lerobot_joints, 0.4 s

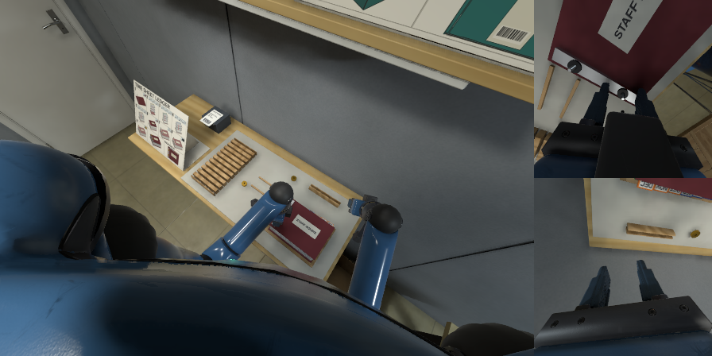R joints 0 -12 130 0 -86 0, 461 -217 208, 54 0 -84, 0 100 0, 44. L joints -29 -4 110 0 -106 -60, 366 54 106, 0 0 -100, -100 -2 0, 44. Torso joints 797. Base. Head 17 60. Camera 94 19 887, 48 14 -86, 29 -96 0
{"right_j1.pos": 0.2, "right_j2.pos": -11.7, "right_j3.pos": 129.9, "right_j4.pos": 0.0, "right_j5.pos": -85.5, "right_j6.pos": -0.5, "right_grip.pos": 47, "left_j1.pos": -29.4, "left_j2.pos": -3.8, "left_j3.pos": 109.8, "left_j4.pos": 0.2, "left_j5.pos": -106.2, "left_j6.pos": -59.6, "left_grip.pos": 47, "t1.pos": 797.2, "forward.pos": 0.0, "left.pos": 0.0, "turn_left.pos": 0.0, "pan.pos": 16.6, "tilt.pos": 59.7}

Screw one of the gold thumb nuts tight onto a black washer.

{"right_j1.pos": 0.2, "right_j2.pos": -11.7, "right_j3.pos": 129.9, "right_j4.pos": 0.1, "right_j5.pos": -85.5, "right_j6.pos": -0.5, "right_grip.pos": 47, "left_j1.pos": -29.4, "left_j2.pos": -3.1, "left_j3.pos": 112.5, "left_j4.pos": 0.2, "left_j5.pos": -109.5, "left_j6.pos": -58.8, "left_grip.pos": 47, "t1.pos": 797.2, "forward.pos": -0.1, "left.pos": 0.0, "turn_left.pos": 0.0, "pan.pos": 16.6, "tilt.pos": 59.7}
